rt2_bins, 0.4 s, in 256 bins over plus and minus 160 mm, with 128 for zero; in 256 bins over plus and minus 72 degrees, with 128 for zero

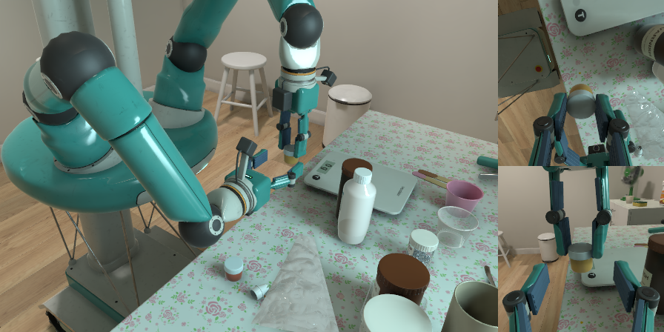R 492 -6 115, 0 100 0, 100 0 0, 70. L 492 36 136, 1 0 -100, 97 -26 1, 31. Camera 841 -608 543, -49 69 -53, 81 58 2

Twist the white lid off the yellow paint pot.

0 128 164 128 128 128 128 106 127 139 136 128 128 128 254
